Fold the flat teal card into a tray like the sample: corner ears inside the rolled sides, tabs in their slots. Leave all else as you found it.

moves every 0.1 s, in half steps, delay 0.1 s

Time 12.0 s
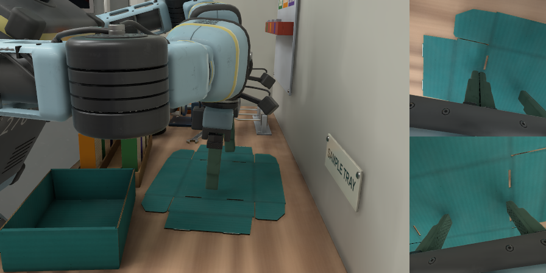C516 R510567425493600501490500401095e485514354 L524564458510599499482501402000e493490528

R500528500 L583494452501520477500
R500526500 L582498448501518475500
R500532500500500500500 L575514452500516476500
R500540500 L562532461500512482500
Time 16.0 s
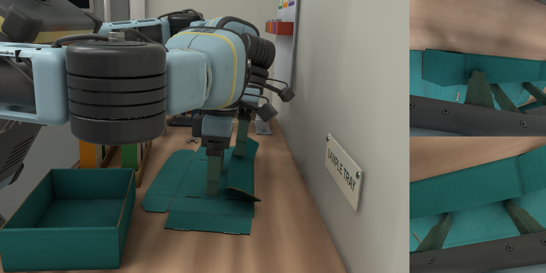C516 R510570425495600501489500401095e485516353 L524565450487593465491463407000e494505536

hold
hold
hold
hold
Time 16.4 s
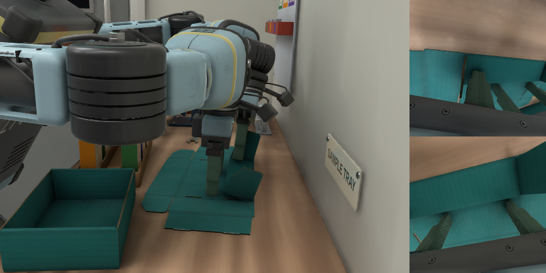C516 R510570425495600501489500401095e485516353 L523567450486593465491464407000e494506536

hold
hold
hold
hold
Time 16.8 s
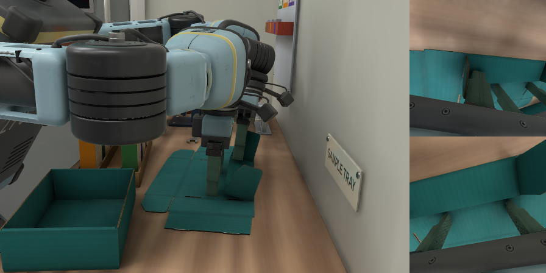C516 R510570425495600501489500401095e485516353 L523567450486593466491464407000e494506536

hold
hold
hold
L493494504504500502500
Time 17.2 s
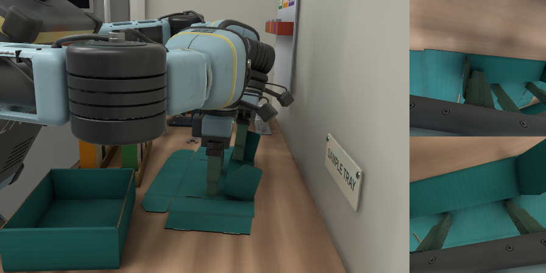C516 R510570425495600501489500401095e485516353 L523567450486593466491464407000e494506536

R500540500 L477454510505502503500
R499534499 L443444514508510503500e486454518
R499526499 L421456514513516502500
R500510500 L405484510518518505500
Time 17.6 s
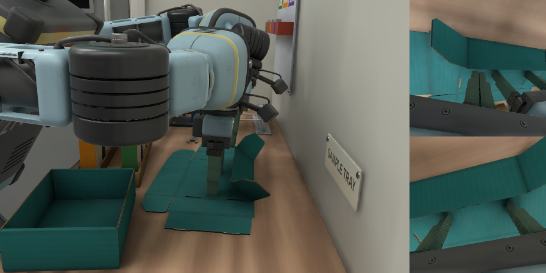C516 R510570425494600501489500401095e485516353 L514558452483594471487469406000e492498539

R500496500500500506500e500492500 L398502509519520507500
R506488500502500514500e504492510 L395512503521524508500
R510488499504498526500e506500516 L400520499523524511500
R511500498503498524500 L421540487523522514500
